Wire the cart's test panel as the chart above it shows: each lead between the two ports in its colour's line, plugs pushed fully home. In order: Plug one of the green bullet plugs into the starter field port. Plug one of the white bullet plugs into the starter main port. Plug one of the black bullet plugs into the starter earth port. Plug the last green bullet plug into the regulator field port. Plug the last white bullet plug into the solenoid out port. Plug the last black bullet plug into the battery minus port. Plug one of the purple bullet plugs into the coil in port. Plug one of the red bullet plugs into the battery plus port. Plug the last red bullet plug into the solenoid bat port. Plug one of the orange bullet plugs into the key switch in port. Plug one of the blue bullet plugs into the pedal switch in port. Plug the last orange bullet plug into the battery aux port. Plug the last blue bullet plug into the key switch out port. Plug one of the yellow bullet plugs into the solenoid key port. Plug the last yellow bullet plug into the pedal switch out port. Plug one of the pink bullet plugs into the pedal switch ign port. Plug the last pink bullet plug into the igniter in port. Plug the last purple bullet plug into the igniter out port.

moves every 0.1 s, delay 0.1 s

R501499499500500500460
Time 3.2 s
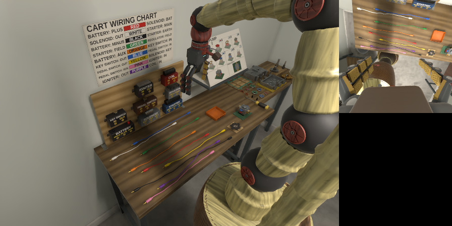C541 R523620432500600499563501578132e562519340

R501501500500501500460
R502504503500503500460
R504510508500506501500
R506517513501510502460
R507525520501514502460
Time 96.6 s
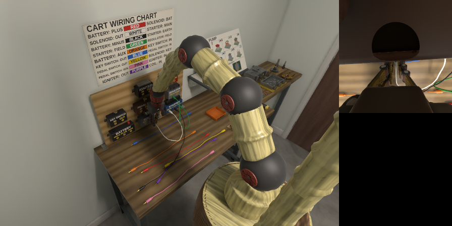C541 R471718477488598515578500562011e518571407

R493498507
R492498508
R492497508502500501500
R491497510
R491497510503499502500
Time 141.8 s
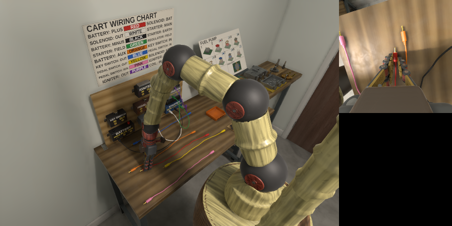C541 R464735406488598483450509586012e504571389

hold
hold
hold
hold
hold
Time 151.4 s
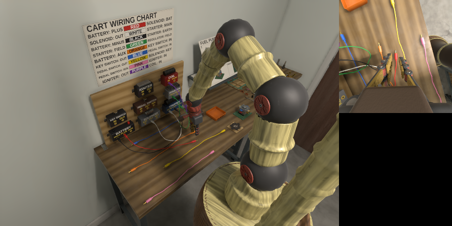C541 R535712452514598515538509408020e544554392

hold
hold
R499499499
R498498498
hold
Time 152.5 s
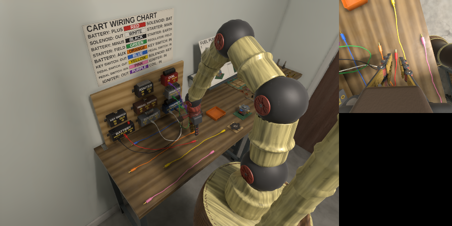C541 R534715452514598515539509408020e543556393

R496527498
R496532498
R496533499
R497526500
R499517500
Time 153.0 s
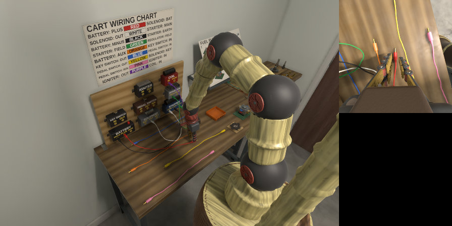C541 R532730452515598515539508408020e539569400

R500510499
R500507498
R500503498
R500501499500500500490
R500501499500500500480
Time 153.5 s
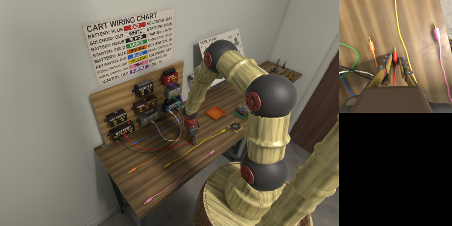C541 R532735453515598515539508408020e538572401

hold
hold
hold
hold
hold
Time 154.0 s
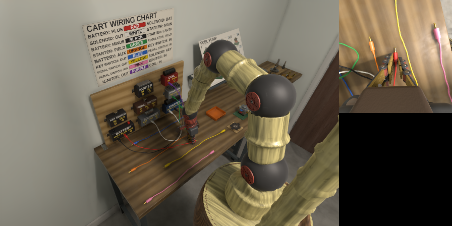C541 R532735453515598515539509408012e539572401

hold
hold
hold
hold
hold
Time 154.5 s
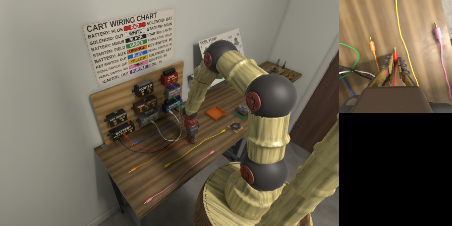C541 R532735453514598516538509408011e539572401

R501495496
R501487495
R501476492500497500500
R502469485500492500500
R503470473499485499500
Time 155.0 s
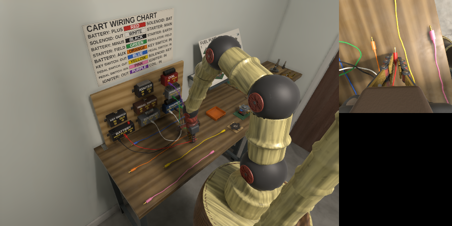C541 R532725448513598517546509412011e540564395

R499474466499479499500
R487478468499475499500
R474480475498473499500
R462482483498472499500
R455483488498472499500
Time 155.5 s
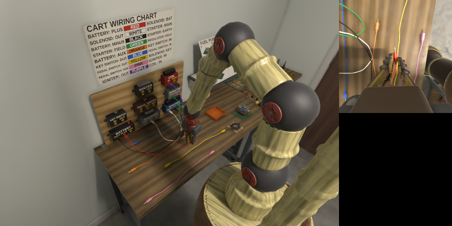C541 R523715435507598520579507439011e538552383

R452483490499472499500
R453484491499472499500
R456488500499471499500
R459495512499471499500
R461503525499472499500
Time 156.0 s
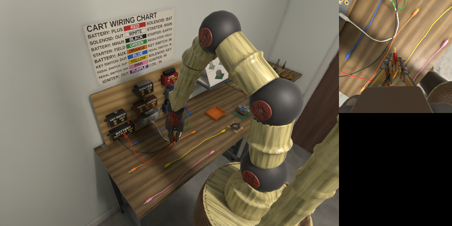C541 R498708434500598520599503488011e527546384

R463508533500472499500
R464509536500472500500
R466508535501472500500
R467507534501473500500
R469507531501475499500
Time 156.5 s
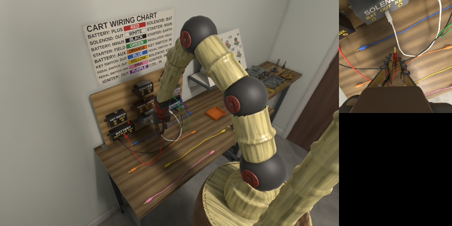C541 R478714453492598517592501538011e517555398

R473505526502478500500
R478504521502483500500
R485503515501489500500
R489501512500493500500
R492500509
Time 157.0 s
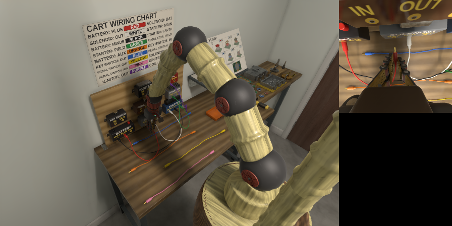C541 R467717464488598515578500562011e513563404

R494500507501499501500
R497500503
hold
hold
hold
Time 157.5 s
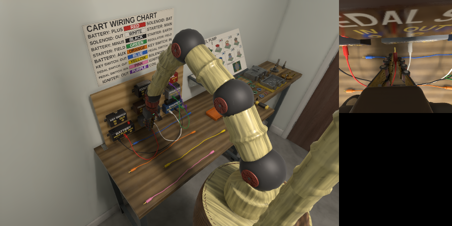C541 R465717466487598515578500563011e512565404

hold
R501498499
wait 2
R500499500500499500500
R499499502500498499500
R498499503
R498499503
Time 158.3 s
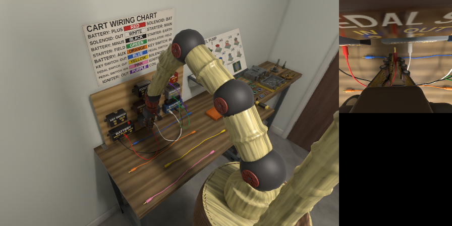C541 R465717467488598515577500564011e512565405

R498498503
R497497504
R496498504
R496498504
R497497503501500501500
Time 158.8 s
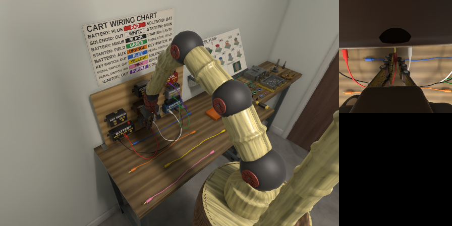C541 R463718469488598515577500564011e511567406

hold
hold
R496498504501501501500
R493498507
R493498508502501501500
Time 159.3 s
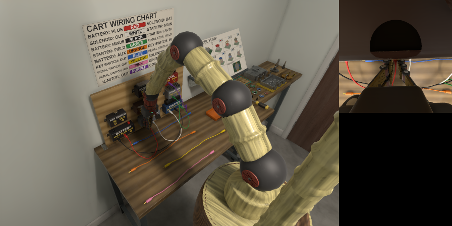C541 R462718470488598515577500563011e510568407

R492498509502500502500
R491498511502500502500
R491497510502500502500
R492497510
R493497509
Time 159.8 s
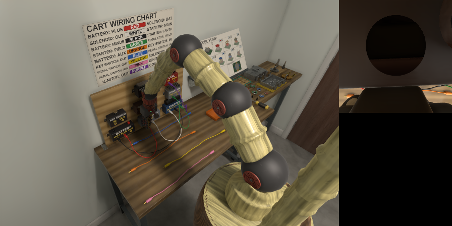C541 R461718471488598515578500563011e510570407

R496497505502500502500
R500498500501500501500
R500498499
hold
hold
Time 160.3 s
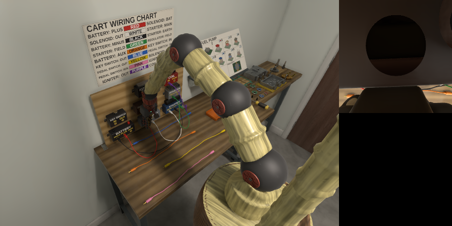C541 R461718471488598515578500563011e510569407

R500498499501500500510
R500498499501500500509
hold
hold
hold
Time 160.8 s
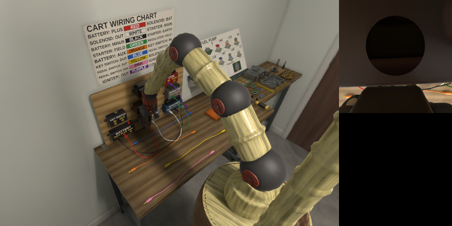C541 R461718471488598516578499563015e510568407

hold
R501498499
hold
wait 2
R501493498
R502485496499499500500
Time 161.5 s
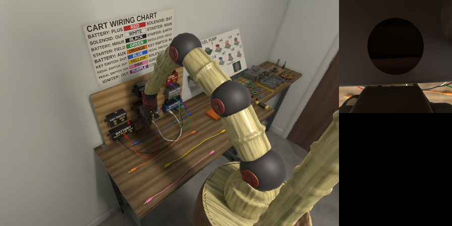C541 R461718471488598516578500563020e510568406

R503474493499496501500
R503467489499493501500
R502460483499487500500
R501457477499480500500
R499456472499475501500
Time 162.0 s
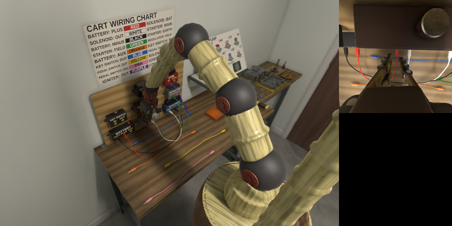C541 R462702466485598512567501574020e517554398

R499460467498473501500
R498472459498473500500
R496486452498473500500
R495499447498473500500
R495506445498473500500
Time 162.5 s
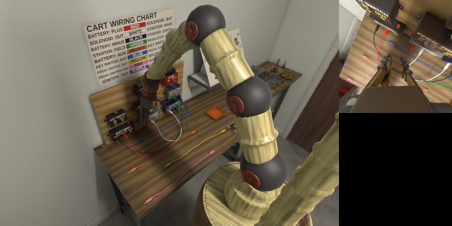C541 R460688442480598500519504598020e521543386

R495510445498473499500
R493511446498474499500
R489518451497473500500
R484526458497473500500
R480532467498474500500
